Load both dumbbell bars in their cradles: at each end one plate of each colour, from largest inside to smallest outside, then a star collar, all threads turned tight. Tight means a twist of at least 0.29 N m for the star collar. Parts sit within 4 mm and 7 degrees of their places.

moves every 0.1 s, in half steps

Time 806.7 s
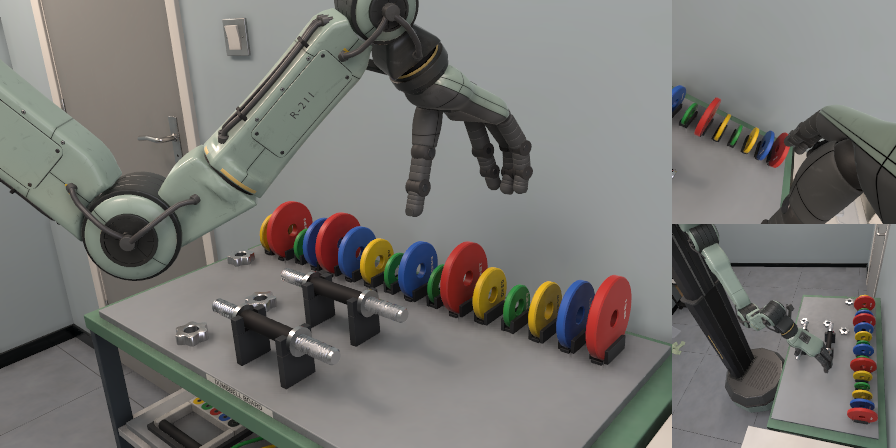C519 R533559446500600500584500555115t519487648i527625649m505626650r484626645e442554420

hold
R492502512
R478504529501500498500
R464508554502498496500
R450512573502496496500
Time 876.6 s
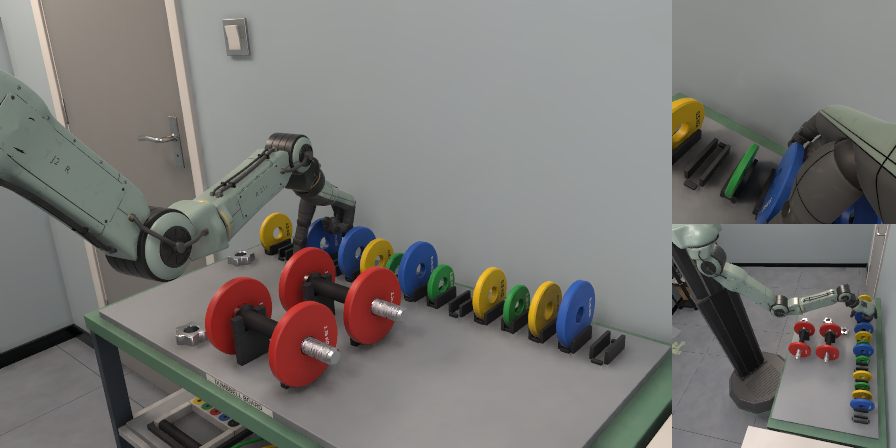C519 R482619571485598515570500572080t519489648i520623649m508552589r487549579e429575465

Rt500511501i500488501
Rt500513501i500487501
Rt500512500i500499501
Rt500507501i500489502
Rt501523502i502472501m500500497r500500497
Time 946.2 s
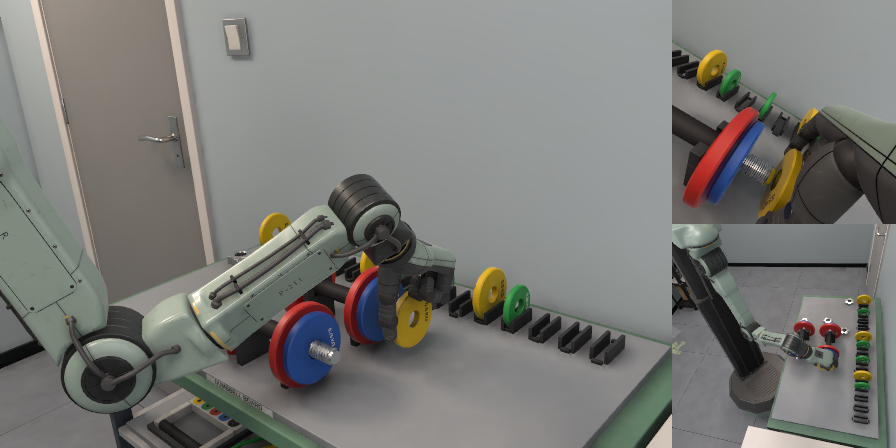C519 R519615473496599515569492572054t519507649i520606650m508554576r487551567e427593418

R492496507
R483496516
R475496523
R470496528
R467498530
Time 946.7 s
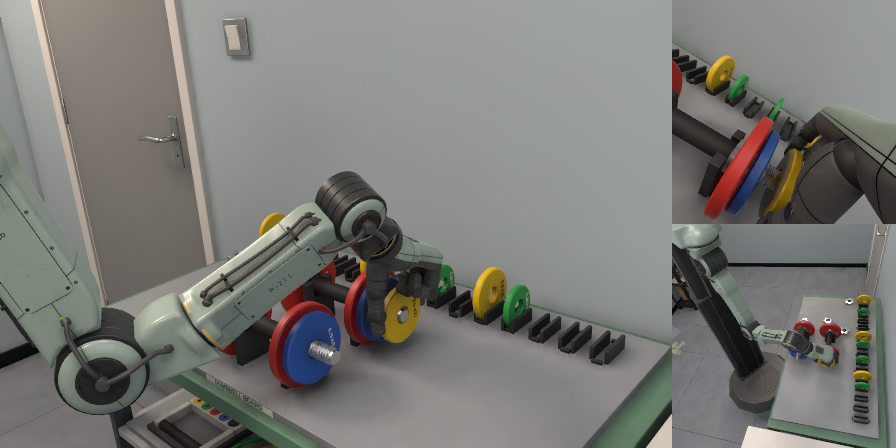C519 R514615478496599515569492572054t519507649i520606650m508554576r487551567e424594419

R470498529
R483496516
hold
R497496501
hold
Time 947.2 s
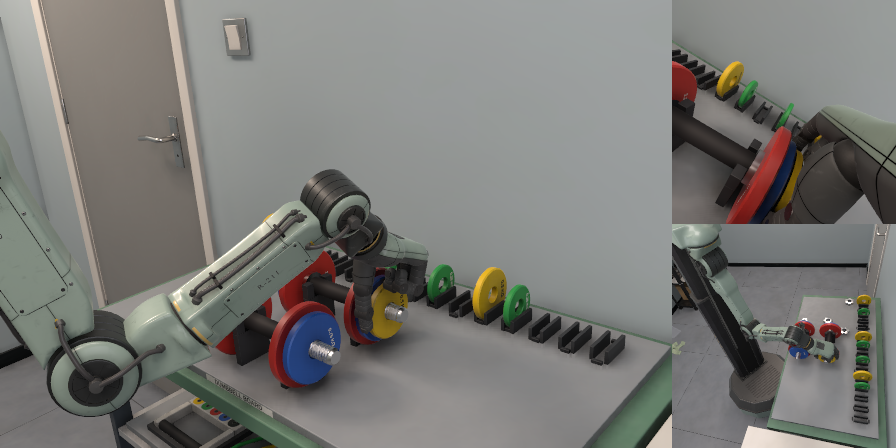C519 R510615482496599515569492572054t518507649i519606650m508554576r487551567e421595419

R497500501t504533496i503466496
Rt501511500i501488500
R497498501t500499500i501500500
Ri500501500
Rt501500500i501501500
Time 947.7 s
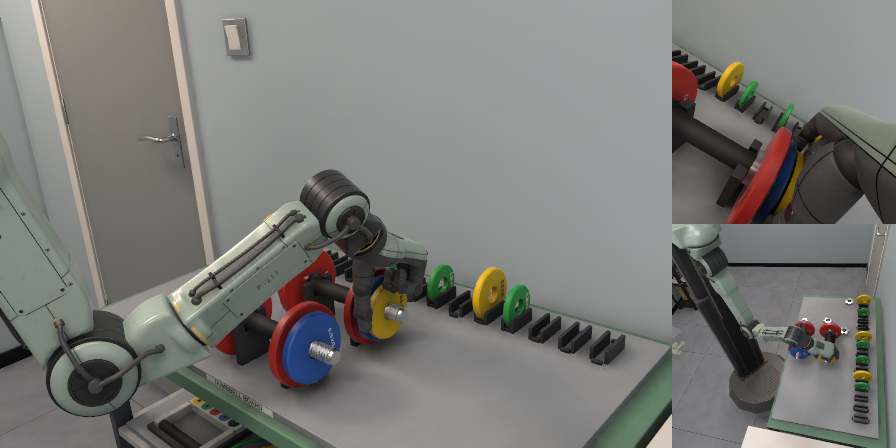C519 R510615482496599515569492572058t517504649i518607650m508554576r487551567e421595419

Ri501501500
Rt501498500i501503500
Rt502494500i501507500m500499504r500499504
Rt503489500i502512500m500500507r500499506
Rt504489500i502512500m500500507r500499506
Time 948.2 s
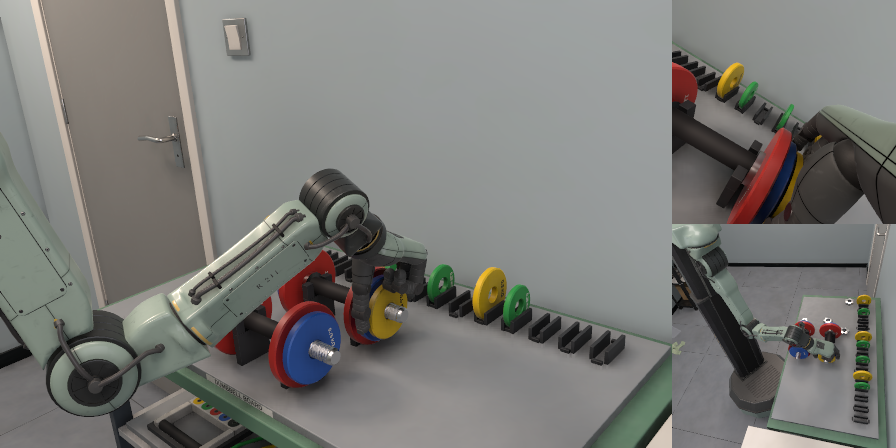C519 R510615482496599515569492572064t517500649i519613650m508553578r487551569e421595419

Rt503494500i501506500m500500504r500499507
Rt501501500i500498500m500500504r500499506
Rt499504500i499495501m500500505r500499505
Rm500499506
R501498498
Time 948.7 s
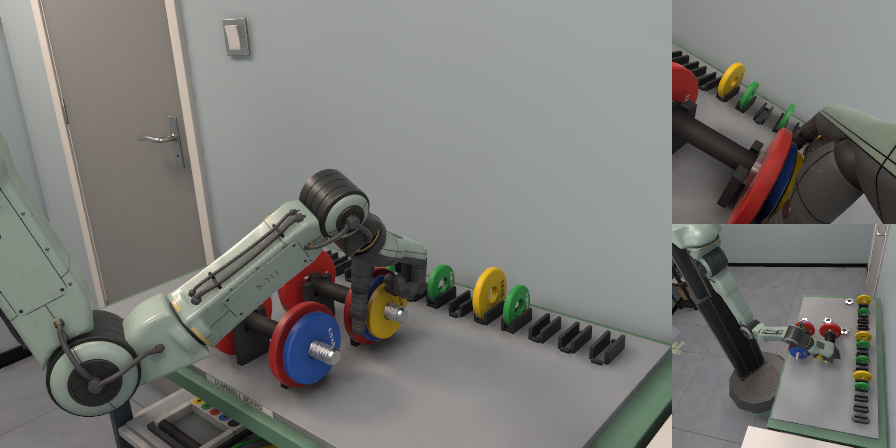C519 R510615482496599515569492572071t520495649i519618650m508553588r487549579e421595419

R507486495
R514472489498500499500
R526456488494500495500
R538448497489500490500
R542464514481502484500
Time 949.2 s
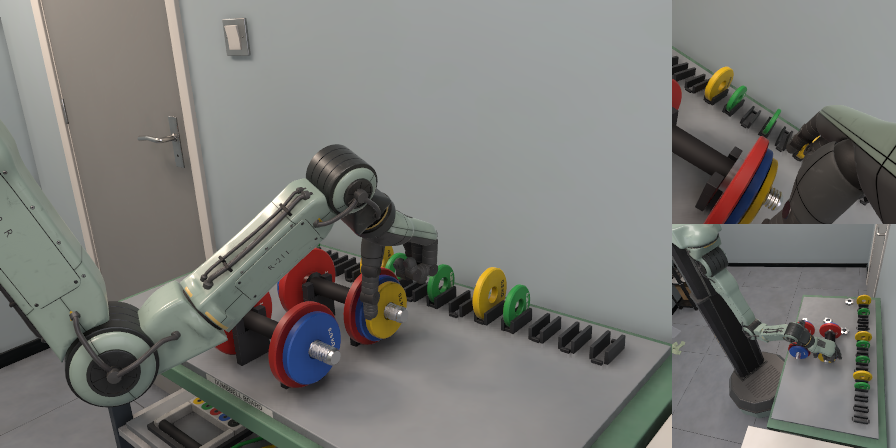C519 R516606480500599511569492572070t519495649i519617650m508552590r487549579e428593422

R542486528473502478500
R543498535471502474500
R543500535473502473500
R543500535473500473500
R543500535471500474500
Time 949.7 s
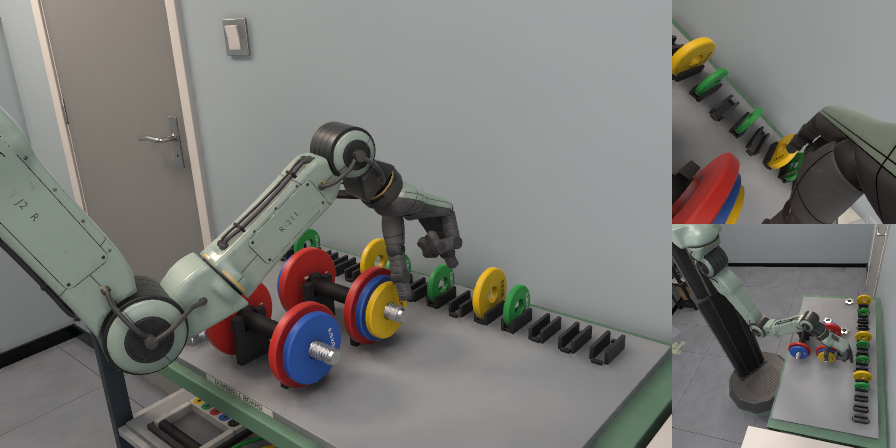C519 R529604488522596485569495573070t519495649i519617650m508552590r487549579e433589432

R543502535471502474500
R545504536473502473500
R544504533473500473500
R544504533471500472500
R546508534471500472500
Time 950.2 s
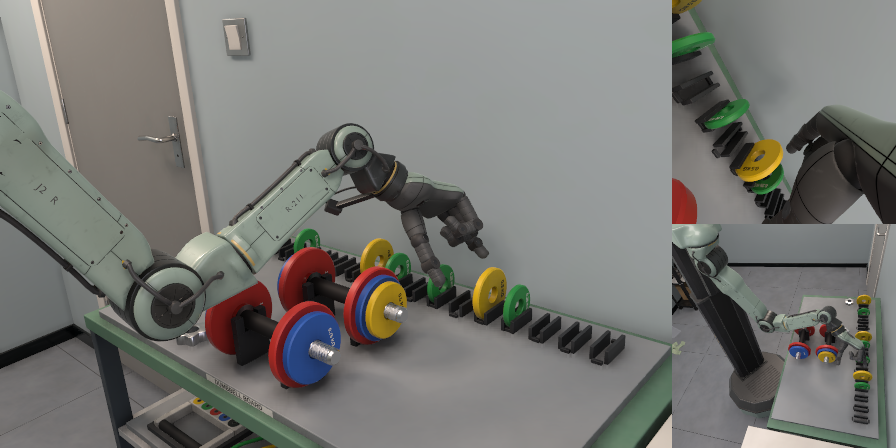C519 R542604496544581460569498572070t519495649i519617650m508552590r487549579e436584443

R544516533472500475500
R540528531474500476500
R534542526479500478500
R522556518485500486500
R512562508493498492500
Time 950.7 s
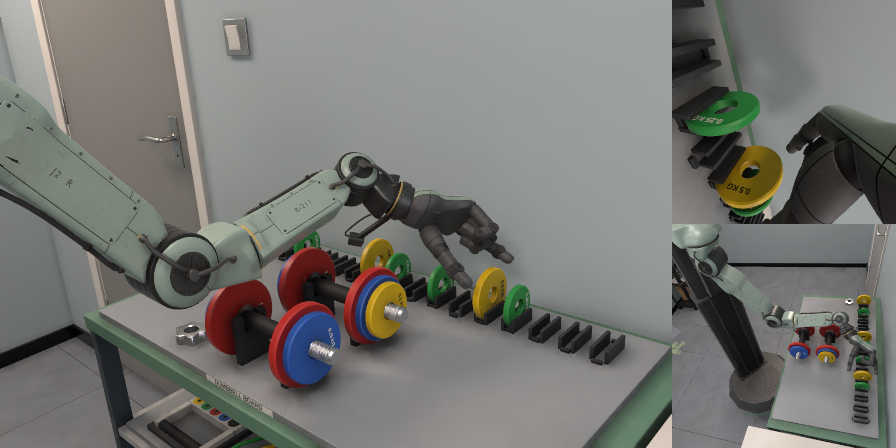C519 R552610502556562445570500572070t519495649i519617650m508552590r487549579e439579452

R503558504497498496500
R500548500
R500526500
hold
hold
hold
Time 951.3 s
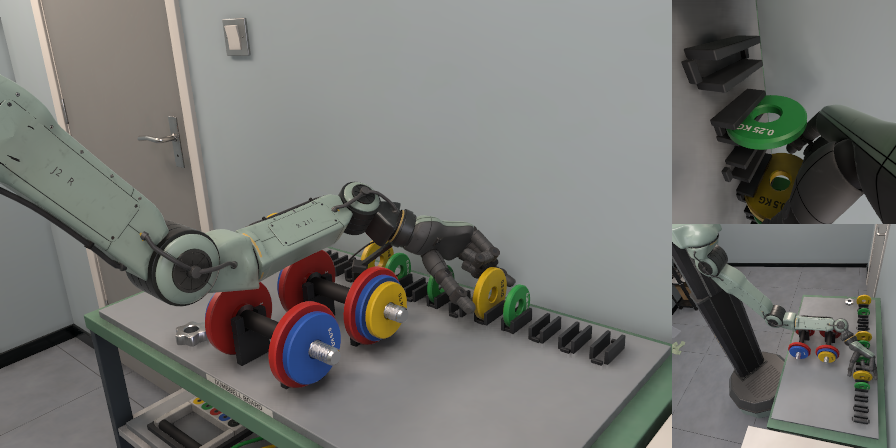C519 R553622503558559444569500572070t519495649i519617650m508552590r487549579e439578452

Rt500503500i500498500
Rt500507500i500494500
Rt500510500i500492500
Rt500510500i500490500
Rt500510500i500491500
Rt500499500i500502500
Rt500514500i501487500m500500498r500500499
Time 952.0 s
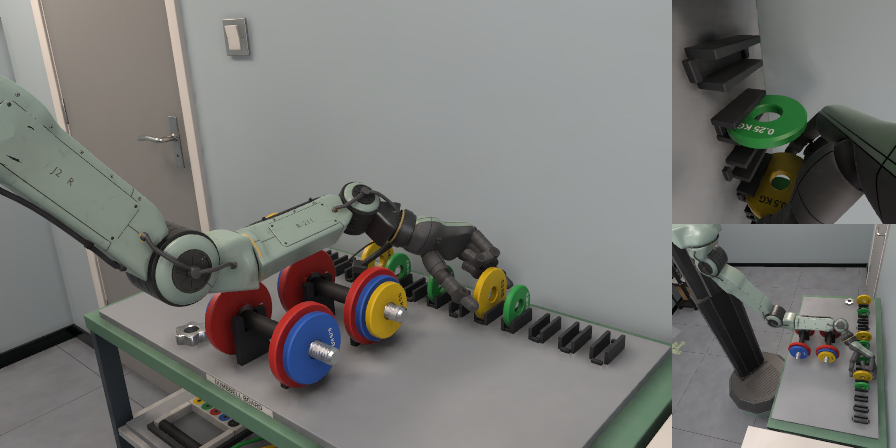C519 R553622503558559444569500572056t519505649i519609650m508552590r487549579e439578452

Rt502531498i503470499m500499496r500500496
Rt503544494i504457495
Rm500500496r500500496
Rt503545492i504458493m500500496r500500497
Rm500500496r500500497
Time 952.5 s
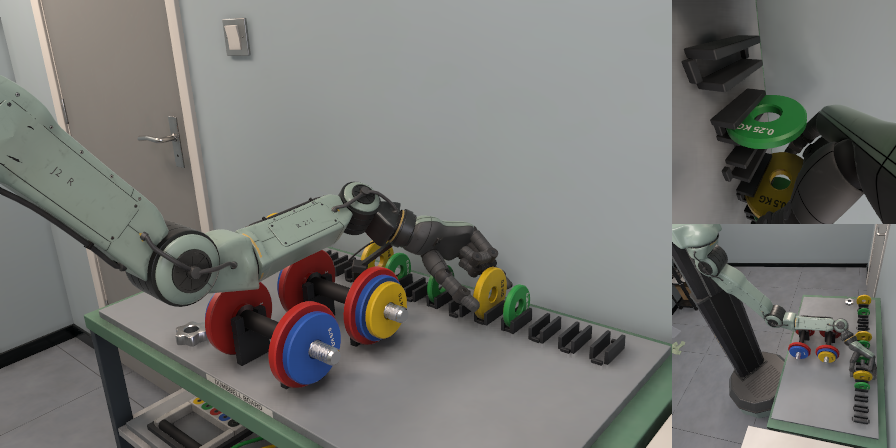C519 R553622503558559444569500572052t520508649i519606650m508552583r487549574e439578452

Rm500500496r500501497
hold
Rt502542493i504456494m500500496r500501497
hold
Rm500501497r500501497
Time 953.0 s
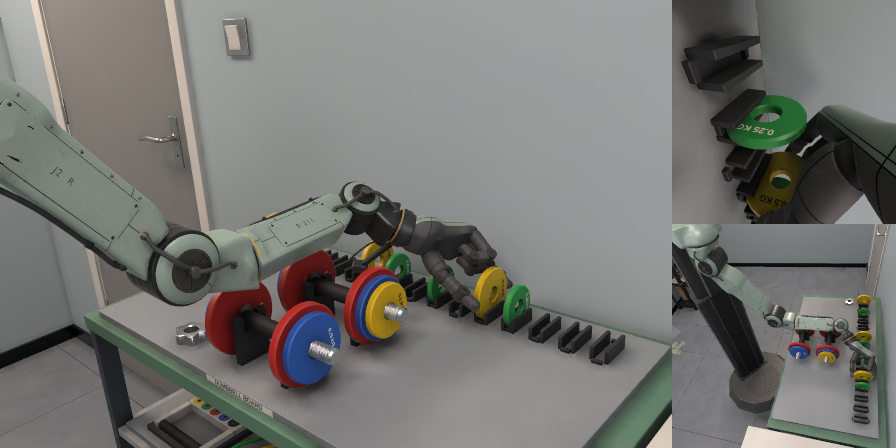C519 R553622503558559444569501572052t519508649i519607650m508552578r487550570e439578452

R500494500
R500482500
R498456499m500502499r500501499
R495428502501500498500
R481410506
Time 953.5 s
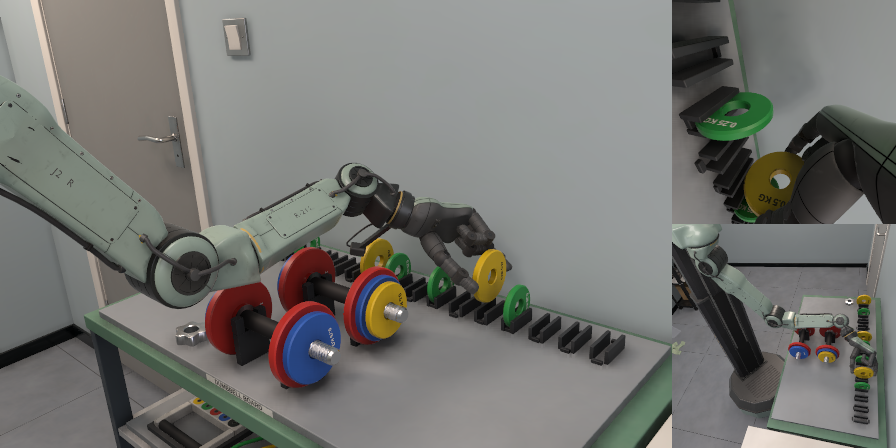C519 R553614503558559444569500572053t521508649i519607650m508554576r487552567e439579451

R457408514
R436416519
R427424521
R420432525
R412444527
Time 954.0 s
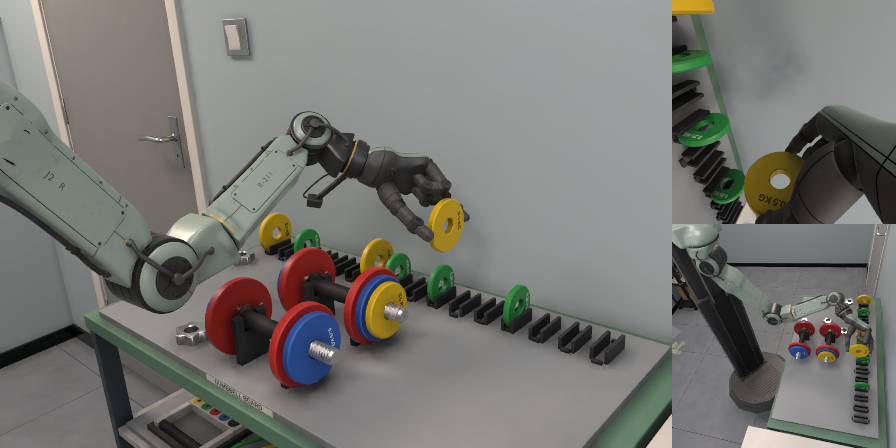C519 R534590509559559445569500573053t521508649i519607650m508554576r487552567e432581453

R403462527
R400478530
R397488531
R397494531
R397498531
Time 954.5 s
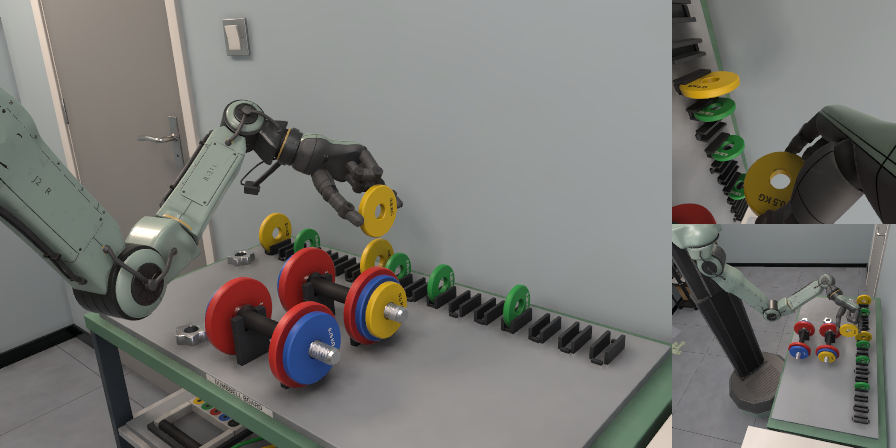C519 R506586517559559445569500572053t521508649i519607650m508554576r487552567e420584455

R397500531
R395500530
R395498530
R396500533
R396502533
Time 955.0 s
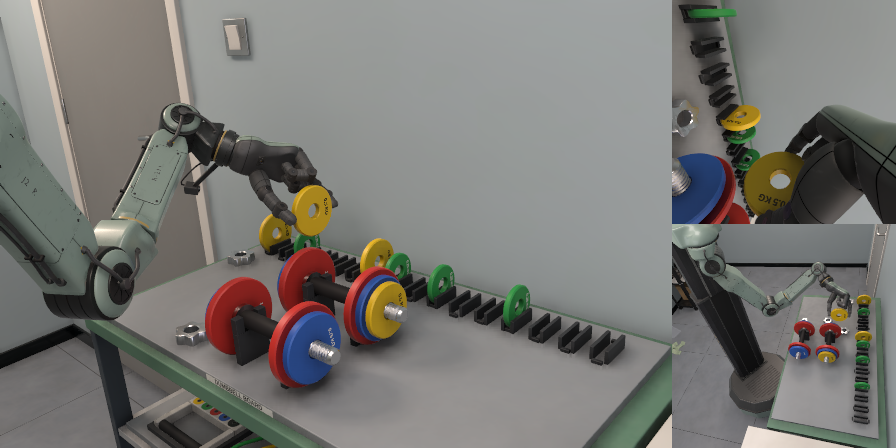C519 R478586525559559444569500572053t521508649i519607650m508554576r487552567e408586458

R402518529
R413542526t500543492
R435568519
R461586512
R486588502
